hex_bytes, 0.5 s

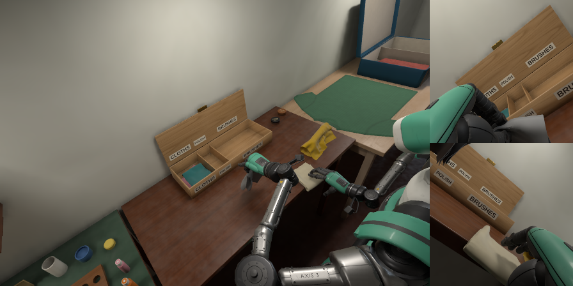R 359 894 655, -40 76 51, -46 -65 60, 96, tips 15 -11 123, 21 103 125, 4 105 126, -13 106 122, -28 103 103. L 54 699 624, -27 88 38, 54 47 -70, 0, tips 14 -38 125, 18 -54 126, 3 -52 126, -12 -47 121, -27 -88 110. Base. Camera 1692, -10 65 75, 99 15 0

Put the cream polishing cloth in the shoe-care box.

7F89529178008008000008008008007F47E7811800800800800800800800800800800800800800800800FFF800800800800800800800800800800800800800800800800800800
